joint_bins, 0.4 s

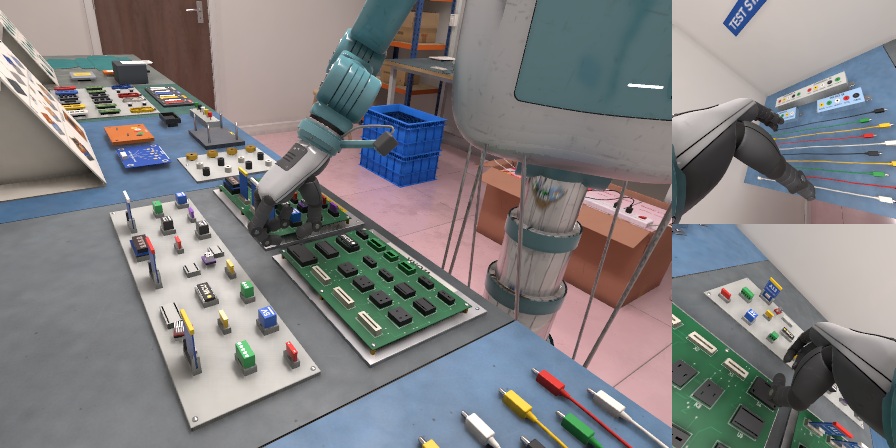R joints -15 31 -8 121 -2 -74 58, 342 -338 47, -1 4 -100, 84 -55 -3, 12, tips 17 27 107, 18 66 107, 6 43 74. L joints 71 32 -64 114 42 -98 67, 491 113 308, 0 0 -100, -100 0 0, 96, tips 15 12 123, 21 -106 124, 4 -106 125. Torso joints 427. Base. Camera 801 -83 356, -82 -33 -47, -40 91 5

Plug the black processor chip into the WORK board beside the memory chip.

183 131 127 64 154 141 104 33 128 128 128 128 128 128 128 128 128 128 128 128 128 128 128 128 255 128 128 128 128 128 128 128 128 128 128 128 128 128
